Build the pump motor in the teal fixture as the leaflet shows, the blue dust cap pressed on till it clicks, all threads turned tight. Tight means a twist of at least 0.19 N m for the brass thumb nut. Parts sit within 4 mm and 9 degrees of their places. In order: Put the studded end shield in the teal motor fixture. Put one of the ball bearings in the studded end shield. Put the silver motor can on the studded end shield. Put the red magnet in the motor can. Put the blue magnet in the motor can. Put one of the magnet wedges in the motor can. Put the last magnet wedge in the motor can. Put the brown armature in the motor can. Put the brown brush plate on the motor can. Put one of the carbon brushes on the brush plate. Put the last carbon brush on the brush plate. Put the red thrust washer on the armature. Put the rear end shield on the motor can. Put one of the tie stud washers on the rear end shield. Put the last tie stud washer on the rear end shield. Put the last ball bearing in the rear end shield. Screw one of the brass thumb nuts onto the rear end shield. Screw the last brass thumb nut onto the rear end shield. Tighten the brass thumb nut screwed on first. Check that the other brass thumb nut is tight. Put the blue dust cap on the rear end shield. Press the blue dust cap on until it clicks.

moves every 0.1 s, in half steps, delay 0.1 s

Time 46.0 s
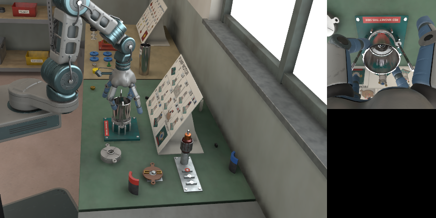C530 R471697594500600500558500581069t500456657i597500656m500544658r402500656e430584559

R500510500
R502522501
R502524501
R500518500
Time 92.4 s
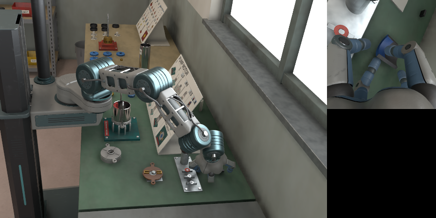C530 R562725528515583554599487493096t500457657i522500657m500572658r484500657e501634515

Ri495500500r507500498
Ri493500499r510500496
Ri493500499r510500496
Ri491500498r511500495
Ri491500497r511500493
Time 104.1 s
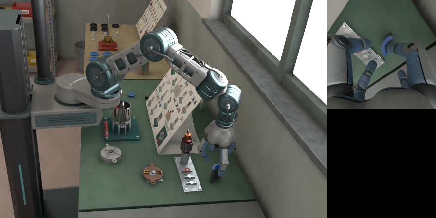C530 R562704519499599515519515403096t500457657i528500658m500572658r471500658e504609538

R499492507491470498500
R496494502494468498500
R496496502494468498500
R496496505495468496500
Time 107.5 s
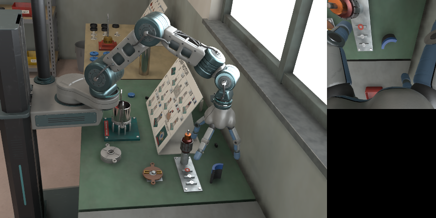C530 R560692521500600500580500440156t500413658i623500639m500588658r377500639e498599546

R500490500502430501500t500510500m500489500
R499494502500444500500t500510500m500489500
R499494502500458500500t500511500m500488500
R499496502500464500500t500511500m500489500
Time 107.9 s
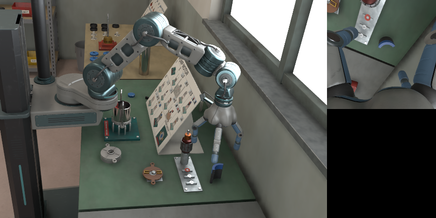C530 R560689521500600500599500488126t500428658i624500638m500573658r376500638e496599545

R500498500500466500500t500511500m500489500
R498498499500468500500t500511500m500489500
R500498500500470500500t500511500m500488500
R500498500500472500500t500512500m500488500e495504493
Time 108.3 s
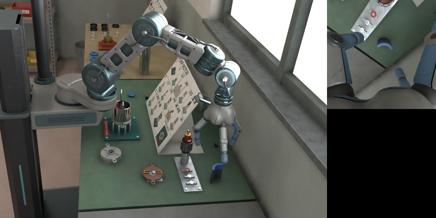C530 R560689522500600500599500515100t500442658i624500638m500560658r376500638e496599545

R499498502500472500500t500512500m500488500
R498498499500474500500t500513500m500488500
R500498500500476500500t500513500m500488500
R500500500500478500500t500513500m500487500
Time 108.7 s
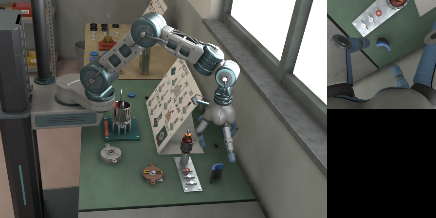C530 R559688522500600500594500535071t500456658i624500638m500547658r376500638e495600544

R498500499500478500500t500513500m500487500
R497500500500478500500t500514500m500487500
R499500502500478500500t500507499m500487499
R499500502500478500500t500507499m500489499
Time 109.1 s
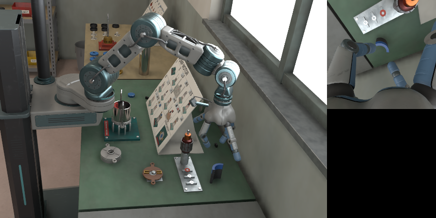C530 R559688521500600500586500550040t500473658i624500638m500532658r376500638e495600543

R498500499500478500500t500511495i499500501m500486494r501500501
R498500499500478500500t500503500i500500499m500496500r500500499
R498500499500480500500t500509496i499500501m500485493r501500501
R497502500500482500500t500517490i495500504m500472483r504500504
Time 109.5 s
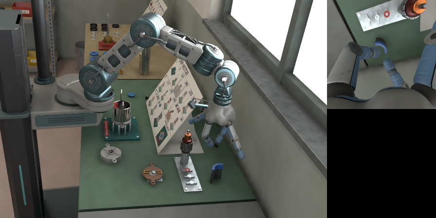C530 R559688521500600500577500564016t500483655i623500639m500518655r377500639e494600543

R497502500500482500500t500502499i500500501m500497499r500500501
R498500499500480500500t500490505i501500499m500512507r499500499
R498502499500480500500t500489506
R497502500500480500500r498500498
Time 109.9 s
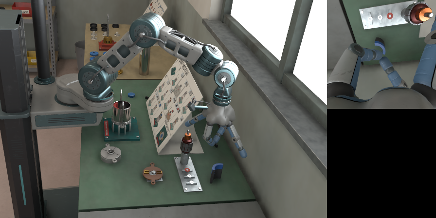C530 R558688521500600500567500574005t500486654i622500640m500510652r378500640e494600543

R497504500500476500500
R497504500500472500500
R497506500500468500500
R496508499500462500500
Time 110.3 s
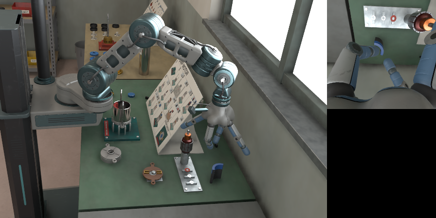C530 R558689521500600500552500585021t500480657i624500638m500520657r376500638e494600542

R496510499500458500500
R497510500500456500500
R500510500500454500500
R500512500500454500500
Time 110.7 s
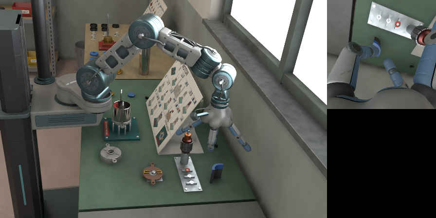C530 R557691521500600500529500596021t500480657i624500638m500520657r376500638e493600542

R503512500500454500500
R506512502500454500500
R512514504500450500500
R516518505500442500500
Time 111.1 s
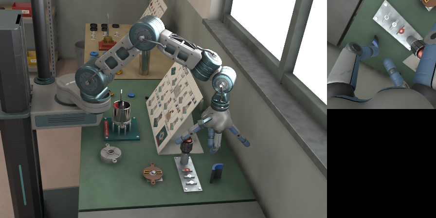C530 R558693521500600500494500600021t500480657i624500638m500520657r376500638e494602541

R522522505500438500500
R525524505500440500500
R522526505501452498500e515526494
R515530504501468498500e511524493
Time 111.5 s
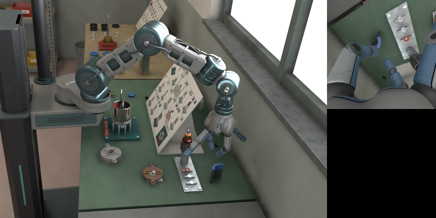C530 R562698522500600500448500586021t500480657i624500638m500520658r376500638e498606541

R507526501498484499500
R503514503498494499500
hold
hold
